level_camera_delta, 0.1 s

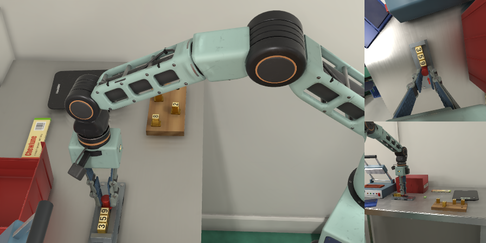R -176 872 690, 1 100 -2, -100 1 5, 19. Camera 1829, -1 68 73, 100 1 0

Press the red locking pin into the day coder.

R500512500500500500493
